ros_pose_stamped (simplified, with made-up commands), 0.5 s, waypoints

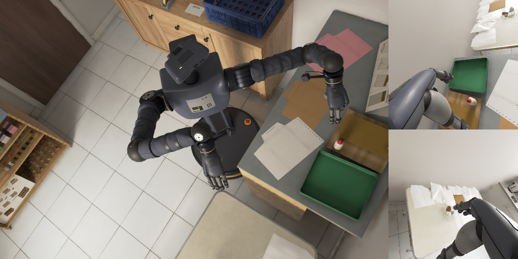R 508 36 1245, 0 0 -100, 100 0 0, 96, tips 15 -12 123, 21 106 124, 4 106 125, -13 107 122, -28 104 102. L 341 525 1158, -4 2 -100, -100 6 4, 96, tips 15 12 123, 23 -106 124, 6 -106 125, -10 -39 67, -21 -39 60. Base. Camera 843 176 2454, -40 -16 -90, 19 95 -25
right_pose: {position: {x: 0.5076, y: 0.0359, z: 1.2449}, orientation: {x: 0.707, y: 0.707, z: 0.000, w: 0.000}}
right_gripper: {position: 0.0960}
right_thumb: {thumb_x: 0.0150, thumb_y: -0.0120, thumb_z: 0.1231}
right_index: {index_x: 0.0211, index_y: 0.1056, index_z: 0.1242}
right_middle: {middle_x: 0.0040, middle_y: 0.1063, middle_z: 0.1253}
right_ring: {ring_x: -0.0125, ring_y: 0.1067, ring_z: 0.1216}
right_little: {little_x: -0.0282, little_y: 0.1044, little_z: 0.1022}
left_pose: {position: {x: 0.3407, y: 0.5246, z: 1.1585}, orientation: {x: 0.686, y: -0.727, z: -0.021, w: 0.010}}
left_gripper: {position: 0.0960}
left_thumb: {thumb_x: 0.0151, thumb_y: 0.0123, thumb_z: 0.1230}
left_index: {index_x: 0.0232, index_y: -0.1056, index_z: 0.1243}
left_middle: {middle_x: 0.0059, middle_y: -0.1062, middle_z: 0.1253}
left_ring: {ring_x: -0.0097, ring_y: -0.0393, ring_z: 0.0671}
left_little: {little_x: -0.0212, little_y: -0.0387, little_z: 0.0602}
base: {forward: 0.0000, left: 0.0000, turn_left: 0.000}

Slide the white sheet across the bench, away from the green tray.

right_pose: {position: {x: 0.5077, y: 0.0360, z: 1.2449}, orientation: {x: 0.707, y: 0.707, z: 0.000, w: 0.000}}
left_pose: {position: {x: 0.3390, y: 0.5392, z: 1.0576}, orientation: {x: 0.597, y: -0.800, z: -0.037, w: 0.039}}
left_thumb: {thumb_x: 0.0150, thumb_y: 0.0120, thumb_z: 0.1231}
left_index: {index_x: 0.0231, index_y: -0.1057, index_z: 0.1242}
left_middle: {middle_x: 0.0060, middle_y: -0.1062, middle_z: 0.1253}
left_ring: {ring_x: -0.0097, ring_y: -0.0403, ring_z: 0.0667}
left_little: {little_x: -0.0211, little_y: -0.0391, little_z: 0.0601}
base: {forward: 0.0002, left: 0.0000, turn_left: 0.000}
